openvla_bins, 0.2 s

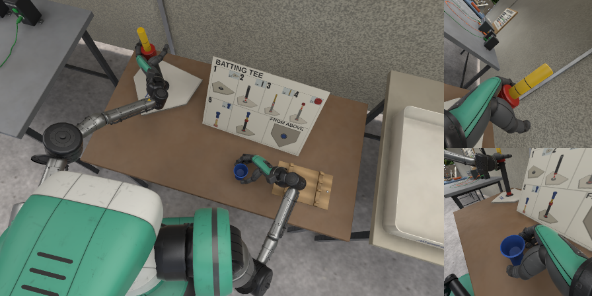R 73 93 1036, -69 41 60, -25 -91 33, 56, tips 15 11 125, 21 82 125, 4 82 125, -13 83 122, -28 85 110. L -244 -381 994, 36 -88 31, 93 34 -12, 71, tips 15 -5 124, 21 -91 125, 4 -90 125, -13 -90 121, -27 -92 108. Base. Camera 1057, 0 -33 -94

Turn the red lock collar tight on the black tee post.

128 128 128 128 128 128 148 128 128 128 128 128 128 128 128 128 128 128 128 128 128 128 111 121 131 129 128 128 185 128 128 128 128 129 128 128 128 128 128 128 128 128 128 128 128 128 128
